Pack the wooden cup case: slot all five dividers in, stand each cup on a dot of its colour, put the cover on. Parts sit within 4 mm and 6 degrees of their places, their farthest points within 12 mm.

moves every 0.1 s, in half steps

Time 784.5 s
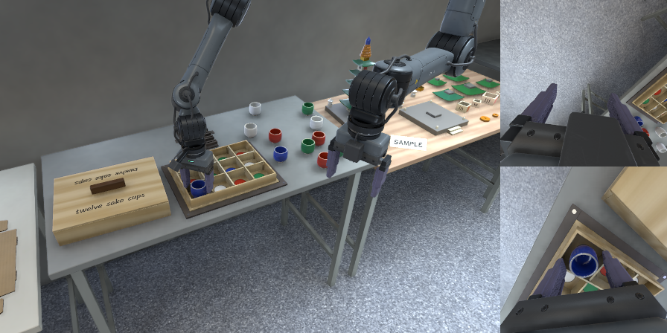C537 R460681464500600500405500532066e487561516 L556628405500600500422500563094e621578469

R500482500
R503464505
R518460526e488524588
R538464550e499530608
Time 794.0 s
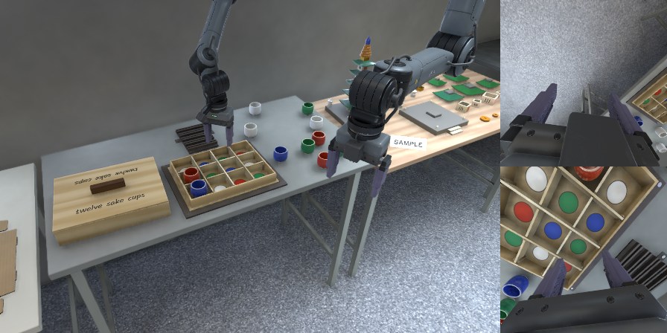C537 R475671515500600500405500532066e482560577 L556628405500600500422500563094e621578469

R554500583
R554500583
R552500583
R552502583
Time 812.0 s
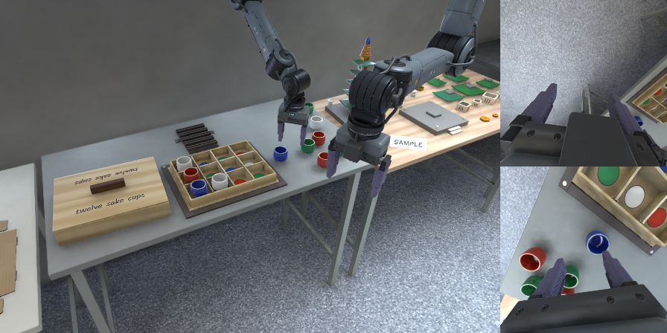C537 R538671516500600500405500532066e497567579 L556628405500600500422500563094e621578469

R583504560e509500511
R571512551e515504504
R554522538
R528522518
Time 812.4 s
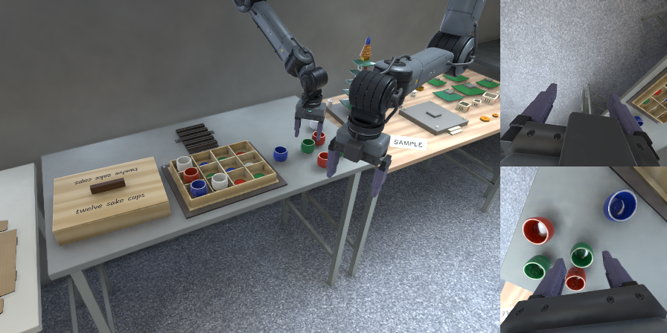C537 R552675526500600500405500532066e500568579 L556628405500600500422500563094e621578469

hold
R502502501
hold
hold
hold
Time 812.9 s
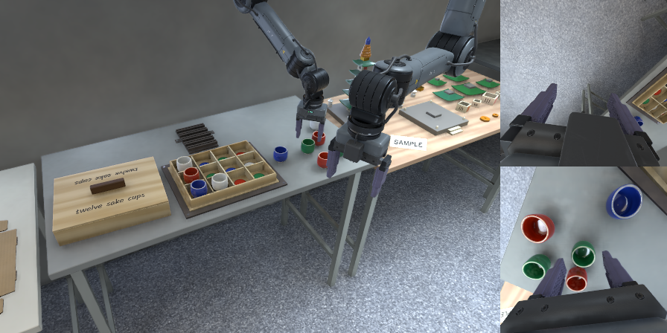C537 R553675526500600500405500532066e500568578 L556628405500600500422500563094e621578469

R502516501
R502530501
R502534499
R500530500
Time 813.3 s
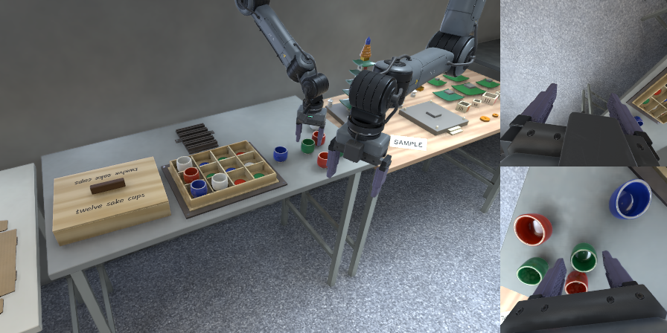C537 R553681526500600500405500532066e502570576 L556628405500600500422500563094e621578469

R500518500
hold
R500500500
hold
R500500500500500500460
R500500500500500500460
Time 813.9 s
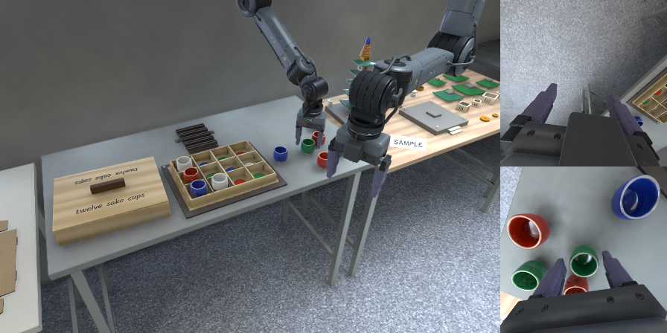C537 R553683526500600500405500532066e503570575 L556628405500600500422500563094e621578469

R500500500500500500460
R500500500500500500460
R500500500500500500460
R500500500500500500490
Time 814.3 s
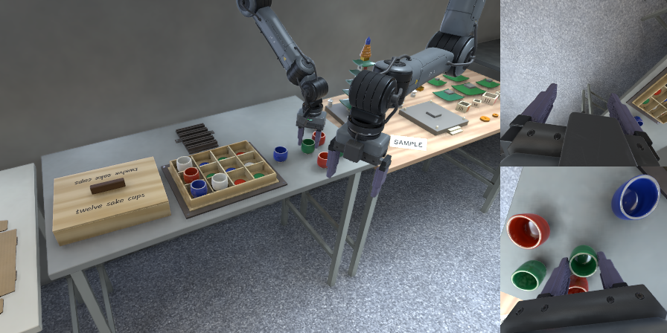C537 R553683526500600500405500532049e503570575 L556628405500600500422500563094e621578469

R500496500500500500490
R500478500500500500490
R500456500
R496434501
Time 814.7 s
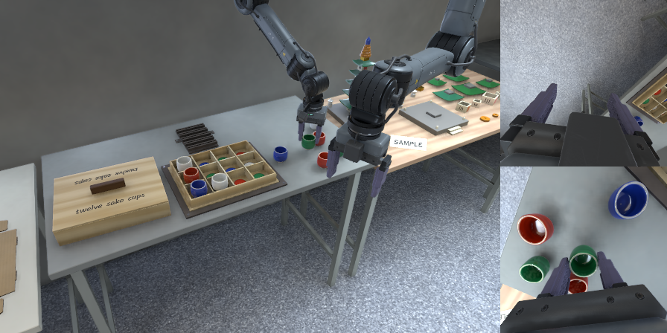C537 R553676526500600500405500532049e501569577 L556628405500600500422500563094e621578469

R487424494
R458440480e477478531
R427466465
R410486458
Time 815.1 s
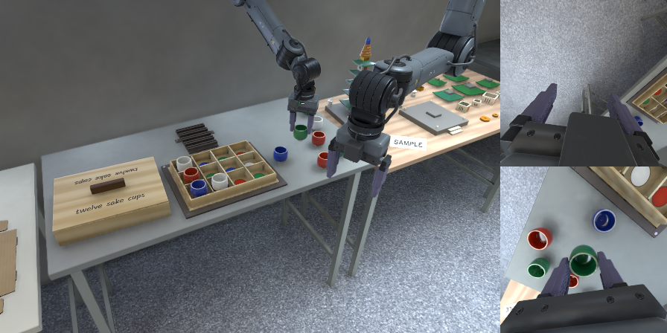C537 R542665521500600500405500532049e496565583 L556628405500600500422500563094e621578469

R406496457
R406500457
R408500458
R407500455e498506485
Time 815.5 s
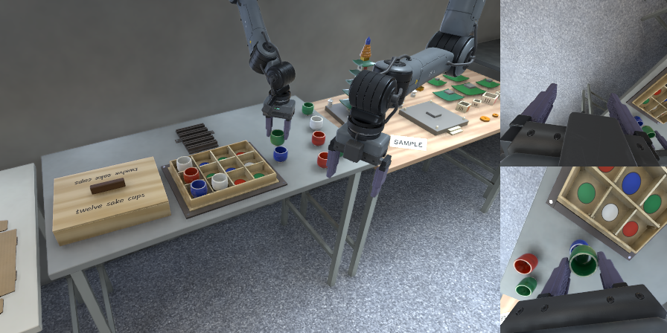C537 R521665511500600500405500532049e495564583 L556628405500600500422500563094e621578469

R407500455e496508478
R408500458e490508470
R408498458e485508465
R408498458e482506460
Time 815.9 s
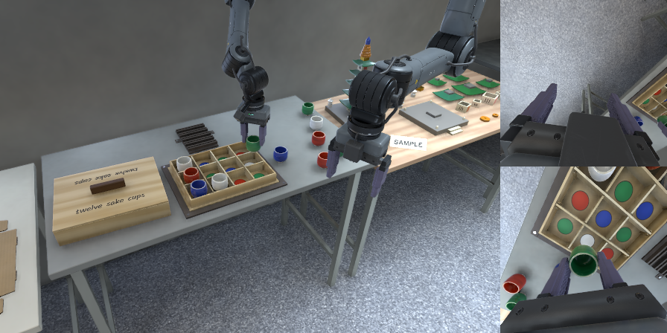C537 R500665502500600500405500532049e493566577 L556628405500600500422500563094e621578469

R408500456e477504454
R407500455e474502451
R406500457e475500449
R410504458
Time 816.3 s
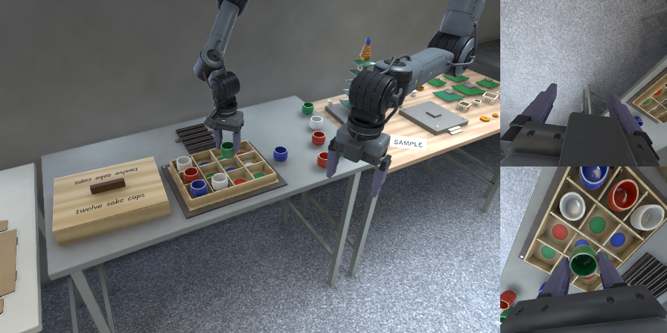C537 R480665493501600500405500532049e487567566 L556628405500600500422500563094e621578469

R416512460
R438524470
R465532484499500502500
R489524495
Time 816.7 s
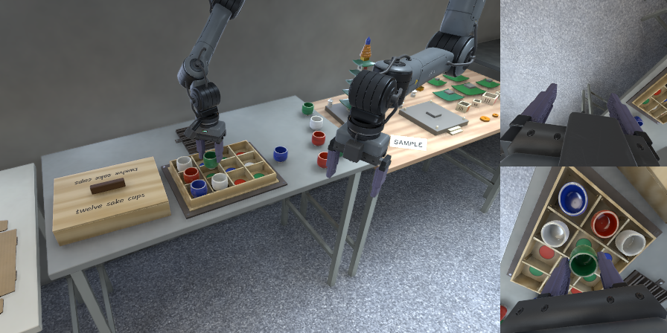C537 R468671488500600500405500532049e483566555 L556628405500600500422500563094e621578469

hold
hold
hold
hold
hold
